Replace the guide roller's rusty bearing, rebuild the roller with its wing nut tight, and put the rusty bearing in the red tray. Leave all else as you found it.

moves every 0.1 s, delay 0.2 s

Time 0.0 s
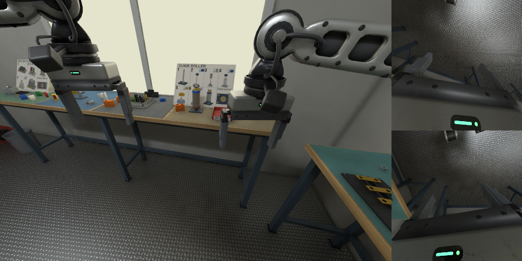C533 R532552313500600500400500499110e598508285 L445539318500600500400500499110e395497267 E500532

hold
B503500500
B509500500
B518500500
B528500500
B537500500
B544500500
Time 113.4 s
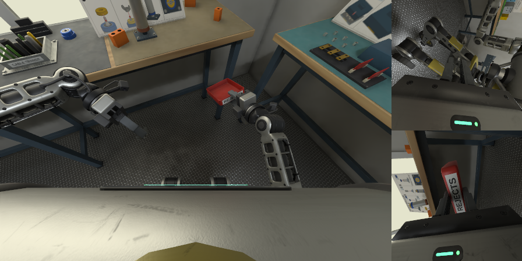C563 R535603347465535587530592475029e565599230 L461586291572554456540416463017e378545258 E500562

R483466509507499508500e486501512 L470476523518500523500
R484465508508499509500 L470473524519497521500
R485466506507499509500 L471471524519496519500
R487469505506499507500 L475470521517494517500
R488473504506499506500 L478471518516493515500
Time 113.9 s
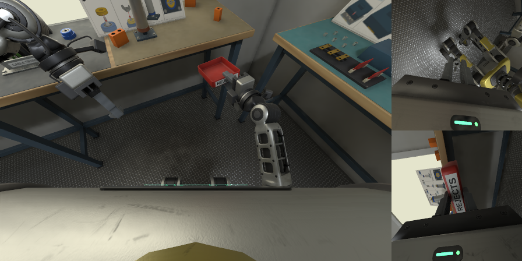C563 R526584353460517590514598488029e559599236 L445573302539590478567456440017e377535261 E500562

R490476502505499506500e489500506 L481475515514494512500
R492480501504499505500 L484478512512495509500
R495484501504500504500 L488483508509495506500
R496488501503500503500 L491487506506496504500
L495493503503498502500
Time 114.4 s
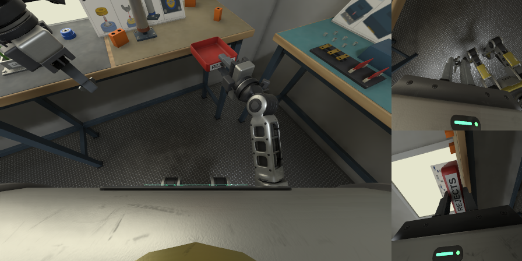C563 R520570354457503590503600498029e554599241 L433558311514599508581493441017e376529261 E500562

R499498500 L499498501501500501500
hold
R500500500
R499501502
R495502511e506499511
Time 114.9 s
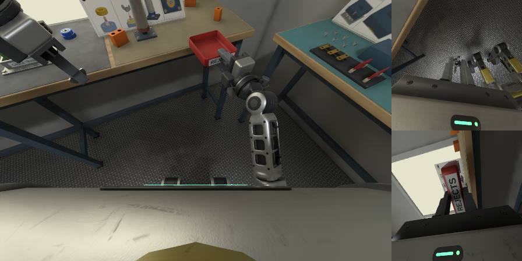C563 R519566355457500590500600500029e553599241 L431555313509599514583500444017e376528260 E500562

R490503522e505498521
R486505531e496495529 L500500500
R483506537e490493532
R481506539
R481507539
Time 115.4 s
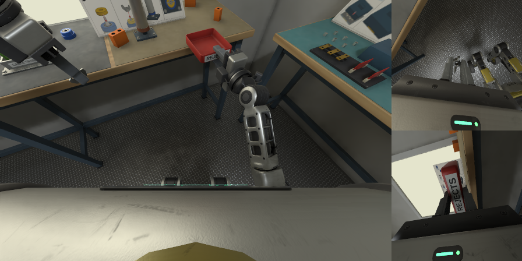C563 R515568363457500590500600500029e553598250 L431555313509599514583500444017e376528260 E500562

R482507539
R483506537
R487506529
R491507519
R494508512
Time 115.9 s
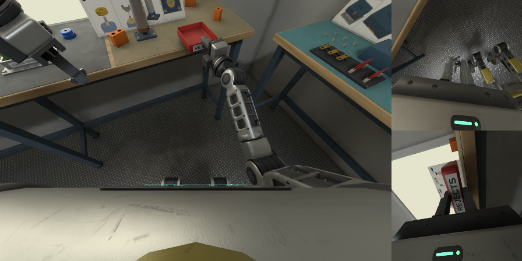C563 R504572385457500590500600500029e548591268 L431555313509599514583500444017e376528260 E500562

R496507509500500500523
R498504505
hold
R500501500
R500500499
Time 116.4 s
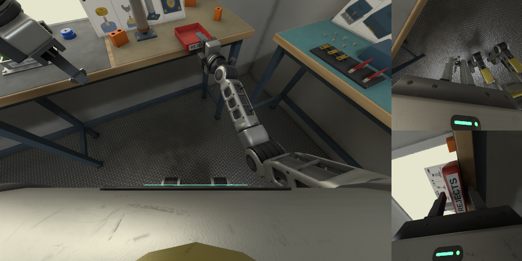C563 R501575392457500590500600500052e548588275 L431555313510599514583500444017e376528260 E500562

R503499494
R506498488e498507487
R507499486
R505498487
R504499492
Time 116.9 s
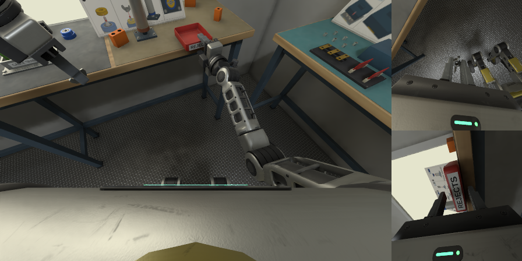C563 R503575388457500590500600500052e548589272 L431555313510599514583500444017e376528260 E500562

hold
hold
hold
R500499500500500500460
R500500500500500500460
R500500500500500500460
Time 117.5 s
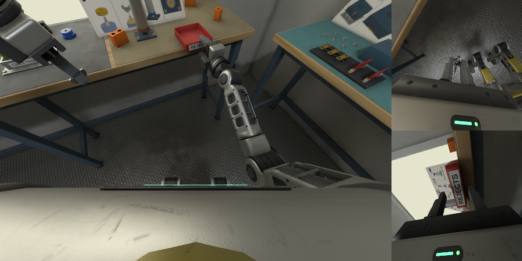C563 R504575385457500590500600500052e549591269 L431555313510599514583500444017e376528260 E500562

R499500500500500500480
hold
R500500500
R499499504
R495497511
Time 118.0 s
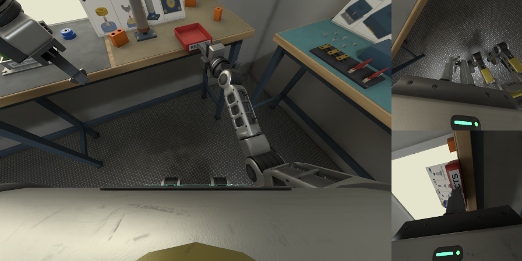C563 R504574385457500590500600500000e548591269 L431555313510599514583500444017e376528260 E500562

R491496516
R490498519
R491499521
R491500521
R490500521
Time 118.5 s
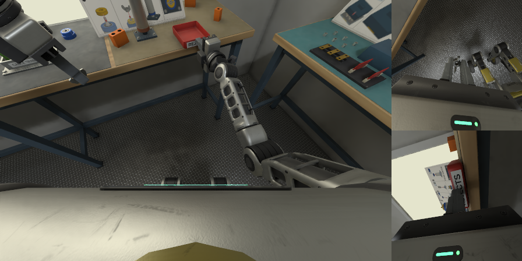C563 R500573393457500590500600500000e547588275 L431555313509599514583500444017e376528260 E500562

R490500521
R490501521
R491501519
R495500514
R498500506
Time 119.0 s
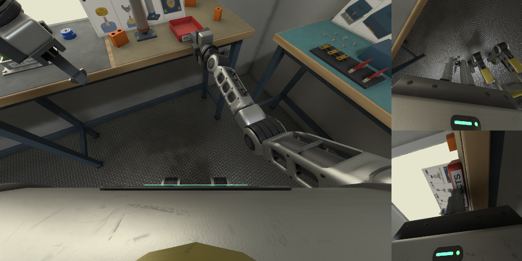C563 R494573404457500590500600500000e546578287 L431555313509599514583500444017e376528260 E500562

R500500497499499501500
R502499489498498501500
R505498480498498501500
R507496470e494527469
R519488467503502499500
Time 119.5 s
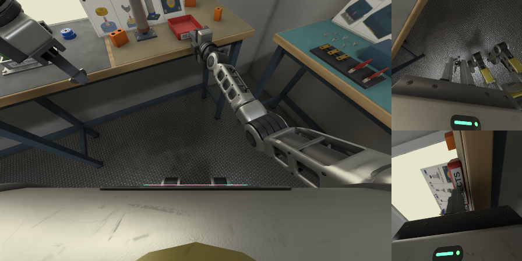C563 R494573403455501589499600498000e546576289 L431555313510599514583500444017e376528260 E500562

R537478472509507496500
R543466476516508493500
R538454478523507491500
R526447477527504491500
R511446473529500492500
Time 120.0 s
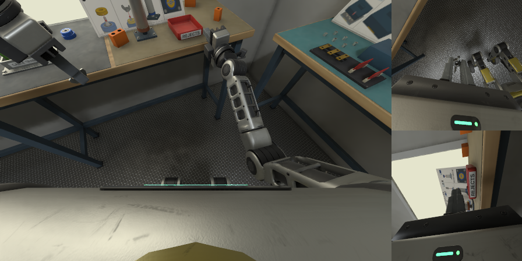C563 R510561388462489592507599515000e549589273 L431555313510599514583500444017e376528260 E500562

R499451467529494492540
R490458462528490491540
R485468458526486491540
R481478454523482490540e558468514
R480488451520480488540e555462513
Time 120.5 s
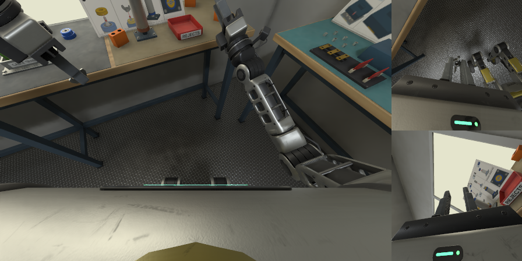C563 R512535371451450572517575564040e572588273 L431555313510599514583500444017e376528260 E500562

R482497450517479486500
R484505449515477485500
R488512449512477483500
R492518451509478480500
R497523453507479478500
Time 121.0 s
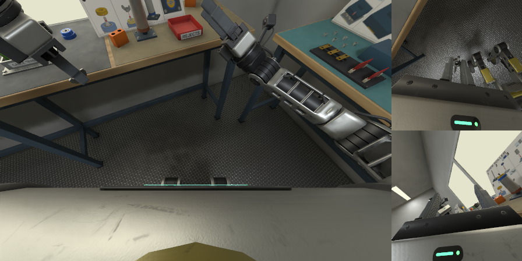C563 R503532343419449528500547588080e599569279 L431555313510599514583500444017e376528260 E500562

R502527458506480476500
R508530463504483473500
R513531468503487471500
R518530475503491471500e517459493
R522528483503495470500
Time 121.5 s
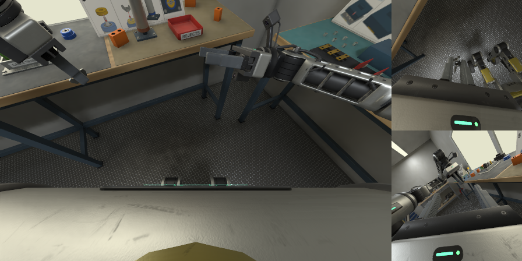C563 R505546320401489491487540591080e613547279 L431555313510599514583500444017e376528260 E500562

R526525491503499469500
R529520500505504470500
R532514508507509472500
R533507515509513475500
R533499520511515477500
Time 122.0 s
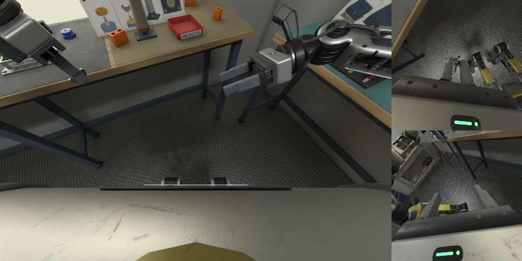C563 R518560314410543491508535593080e621527273 L431555313510599514583500444017e376528260 E500562

R530493522511516481500
R526489520511515486500
R521488516510512490500
R515490513508510494500
R509493508505506497500
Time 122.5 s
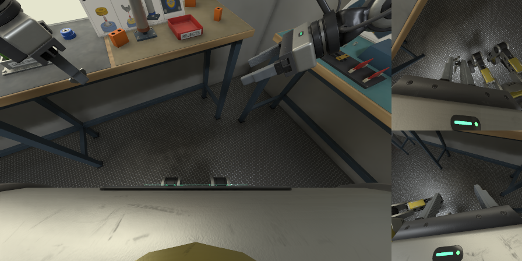C563 R534557325433570525542508590080e626518264 L431555313510599514583500444017e376528260 E500562

R504497503
R501499501500501499500
hold
hold
hold
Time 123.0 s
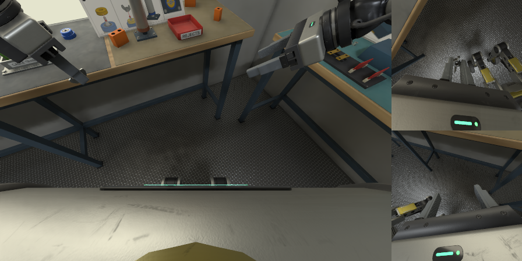C563 R538554328439571535549500587080e626517261 L431555313510599514583500444017e376528260 E500562

B503500502
B511500507
B523500515
B535501524
R499501501 B545501531
B553502536
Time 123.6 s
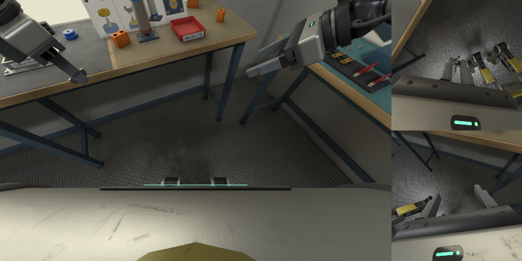C562 R538554328439571535549500587080e626517262 L431555313509598515583500444017e376528261 E500562

B559502540
L499501500 B563502543
B564503544
B563503543
B559503541
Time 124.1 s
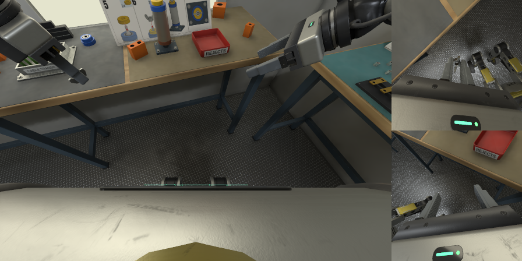C563 R538554328439571535549500587080e626517262 L431555313509599514583500444017e376528260 E500562

B554502538
B547501533
B538501526
B527501519
L500499499 B515500511
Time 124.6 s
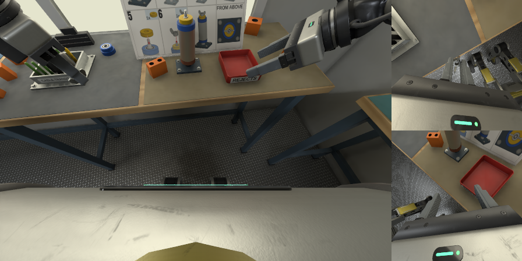C563 R538555328439571534549500587080e626517261 L431555312510599514583500444017e376528260 E500562

R501499499 L501499500
hold
hold
hold
hold
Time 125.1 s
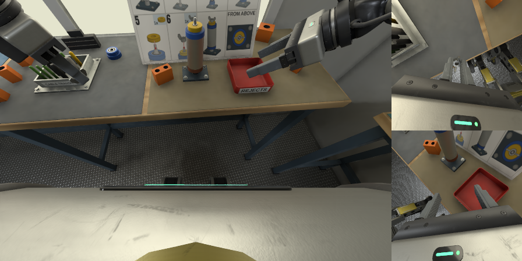C563 R538554328439571534549500587080e626517262 L431555313510599514583500444017e376528261 E500562

hold
E500486
E500459
E500428
E500408
E500409
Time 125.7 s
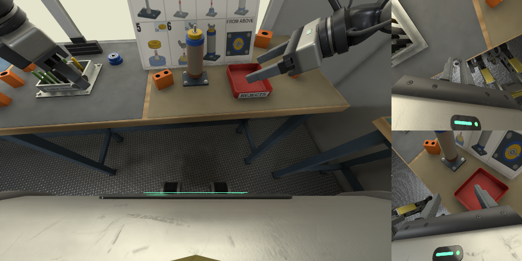C559 R538555327439571535549500587080e626518261 L431556312510599514583500444017e376529260 E500559

E500431
hold
hold
hold
hold
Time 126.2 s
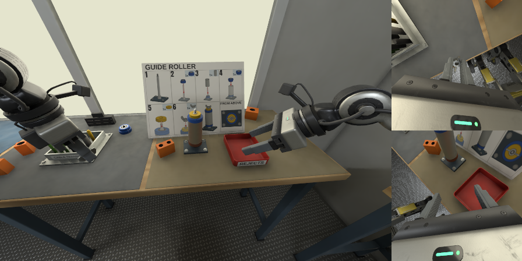C536 R538564322439571535549500587080e626527255 L431565307510599514583500444017e376538255 E500535

hold
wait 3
Le498492497
Le497487496
Re500501500 Le498486495
Le499488495
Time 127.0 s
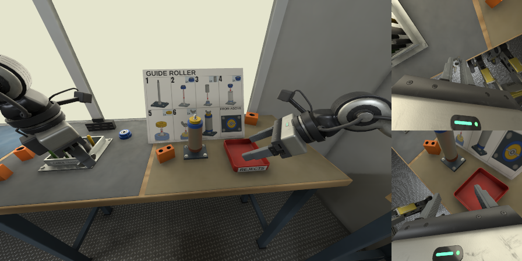C535 R538565321439571535549500587080e626527255 L431565307509599514583500444017e376537254 E500534

Le499489495
Le499488495
hold
Le500491497
Le500488496
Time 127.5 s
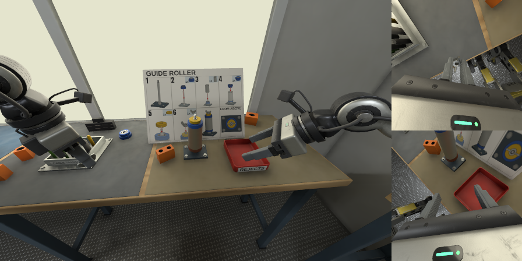C535 R538565321439571535549500587080e626527255 L431565307510599514582500443017e375530252 E500534

Le500488496
Le500489496
hold
hold
hold
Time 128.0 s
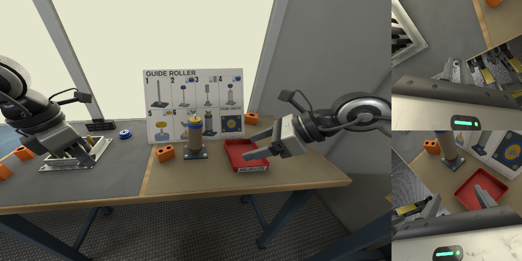C535 R538565322439571535549500587080e627527255 L431565307510599514583500444017e375525250 E500534

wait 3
R499500501 L502500500500499500500
R492501505 L511502501499495500500
R482502510 L523505503497489501500e511487523
R472503516 L537507505496483502500e520480537
R465503520 L546508507495479501500e528477544
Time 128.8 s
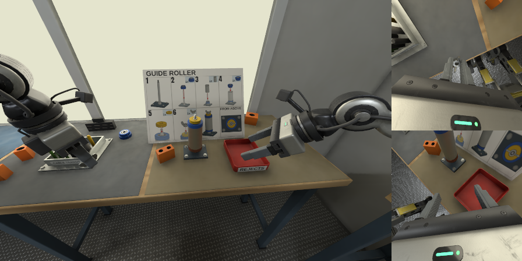C535 R537565322439571535549500587080e626527257 L433565307509599514584500446017e376523251 E500534

R461503522 L550510507495478501500
R460503522 L551509507495477501500
R459503522e467491537 L551509506495476501500
R460503522e466491533 L549511505495477501500
R464503520e467494528 L539522505496482500500
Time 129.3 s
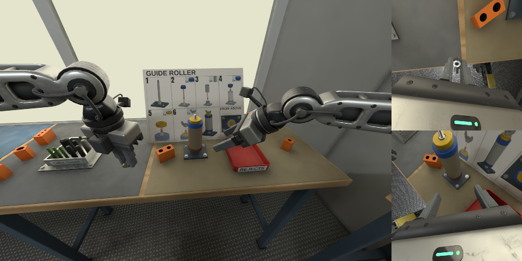C535 R518566333439571534549500587080e613522277 L458570311502600507598499481017e392512275 E500534

R469502518e472498522 L527533503497488500500
R476501514e477498516 L513531501499494500500
R483500510 L504524501
R490499506 L500517500
R496500503500499500460 L499512499500500500517
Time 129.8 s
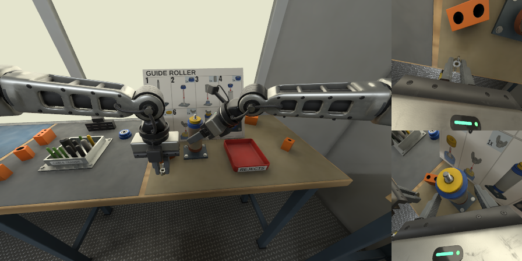C535 R499568342439571534549500587080e596519291 L476583313499600500599501510017e409513290 E500534

R499500501500499500460 L500506500
R500500500501500500460
R500500500501500500490
R500498500500500501490
R500491500500500501490
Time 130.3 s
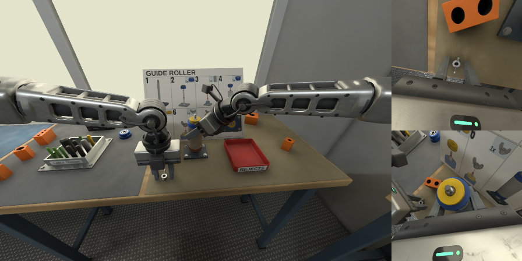C535 R496568344439571534549500587049e594519293 L476588313500600500599500510034e410516291 E500534

R500481500
R500467500
R501457500 L499498500
R501450500 L500488500
R500447500 L501477500501501499500
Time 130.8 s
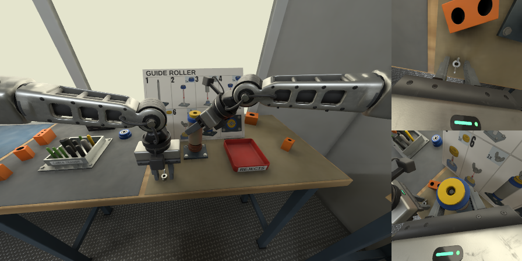C535 R496560344438571534549500587050e594516292 L476588313500600500599500510034e410516291 E500534

R502446500 L503471505504506498500
R507450499e498481493 L505472510508511496540
R525467498500500500500e513491487 L509480515512516494500
R543486498e528504482 L510488517514519493500e492497494
R553497498e534512479 L511493518515520493500
